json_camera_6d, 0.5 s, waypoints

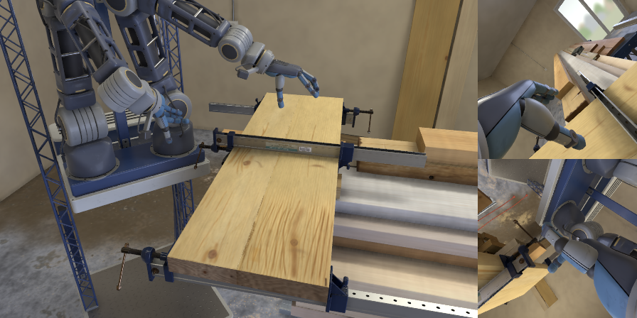R -132 -101 964, 88 16 46, -46 1 89, 0, tips 72 60 67, 17 37 97, 3 104 102, -12 102 97. L 155 -158 985, 38 85 36, -90 25 35, 81, tips 13 7 104, 17 -86 105, 3 -86 105, -11 -86 102. Camera 1635, -1 -87 -49
{"right": {"position": [-0.132, -0.101, 0.964], "rotation": [-0.141, 0.987, -0.082, -0.463, 0.007, 0.886], "gripper": 0.000, "thumb": [0.072, 0.060, 0.067], "index": [0.017, 0.037, 0.097], "middle": [0.003, 0.104, 0.102], "ring": [-0.012, 0.102, 0.097]}, "left": {"position": [0.155, -0.158, 0.985], "rotation": [-0.207, 0.460, -0.863, -0.902, 0.252, 0.351], "gripper": 0.081, "thumb": [0.013, 0.007, 0.104], "index": [0.017, -0.086, 0.105], "middle": [0.003, -0.086, 0.105], "ring": [-0.011, -0.086, 0.102]}}

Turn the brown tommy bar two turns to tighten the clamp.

{"right": {"position": [-0.132, -0.103, 0.962], "rotation": [-0.139, 0.987, -0.080, -0.463, 0.007, 0.886], "gripper": 0.000, "thumb": [0.072, 0.060, 0.067], "index": [0.017, 0.037, 0.097], "middle": [0.003, 0.104, 0.102], "ring": [-0.012, 0.102, 0.097]}, "left": {"position": [0.158, -0.160, 0.985], "rotation": [-0.207, 0.459, -0.864, -0.897, 0.265, 0.355], "gripper": 0.081, "thumb": [0.013, 0.007, 0.104], "index": [0.017, -0.086, 0.105], "middle": [0.003, -0.086, 0.105], "ring": [-0.011, -0.086, 0.102]}}
